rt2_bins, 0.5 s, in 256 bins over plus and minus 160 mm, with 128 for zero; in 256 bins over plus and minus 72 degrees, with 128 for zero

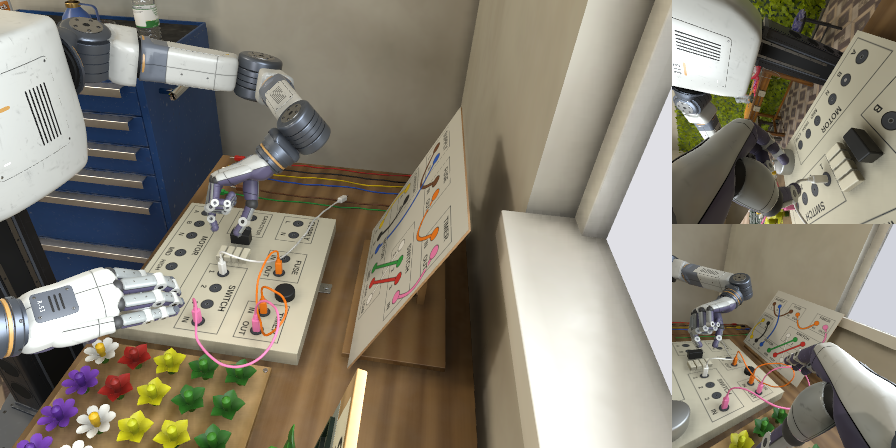R 463 -207 188, 4 56 -83, 67 60 44, 96, tips 15 -12 123, 21 106 124, 4 106 125, -13 107 122, -28 104 102. L 435 73 117, 0 -54 -84, 97 20 -13, 14, tips 15 -26 125, 15 -67 125, 6 -43 74, -10 -40 66, -22 -39 59. Base. Camera 850 -546 661, -26 76 -60, 94 34 2

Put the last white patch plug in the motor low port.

0 128 128 128 128 128 128 0 128 128 128 128 128 128 128 128 128 128 128 128 128 128 128 163 205 145 174 131 115 218 128 128 128 128 128 128 128 128 128 128 128 128 128 128 128 128 128 128
